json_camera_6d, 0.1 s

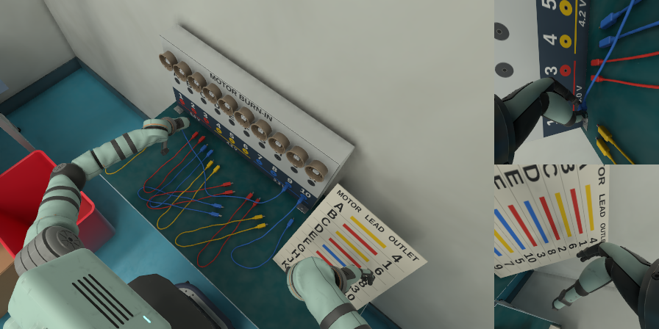R 248 303 743, 32 78 54, 79 -54 30, 81, tips 13 -10 103, 18 89 104, 3 90 105. L -257 -151 1210, -30 -9 95, -88 40 -24, 1, tips 12 -29 104, 13 -49 105, 6 -37 54. Base. Camera 1075, 4 -45 -89
{"right": {"position": [0.248, 0.303, 0.743], "rotation": [-0.526, -0.325, 0.786, 0.787, -0.536, 0.304], "gripper": 0.081, "thumb": [0.013, -0.010, 0.103], "index": [0.018, 0.089, 0.104], "middle": [0.003, 0.090, 0.105]}, "left": {"position": [-0.257, -0.151, 1.210], "rotation": [0.361, 0.911, 0.201, -0.883, 0.403, -0.239], "gripper": 0.001, "thumb": [0.012, -0.029, 0.104], "index": [0.013, -0.049, 0.105], "middle": [0.006, -0.037, 0.054]}, "base": [0.000, 0.000, 0.000]}

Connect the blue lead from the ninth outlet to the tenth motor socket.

{"right": {"position": [0.248, 0.303, 0.743], "rotation": [-0.526, -0.326, 0.786, 0.787, -0.537, 0.304], "gripper": 0.081, "thumb": [0.013, -0.010, 0.103], "index": [0.018, 0.089, 0.104], "middle": [0.003, 0.090, 0.105]}, "left": {"position": [-0.235, -0.147, 1.165], "rotation": [0.323, 0.928, 0.185, -0.907, 0.359, -0.220], "gripper": 0.000, "thumb": [0.016, -0.050, 0.095], "index": [0.018, -0.028, 0.095], "middle": [0.006, -0.037, 0.052]}, "base": [0.000, 0.000, 0.000]}
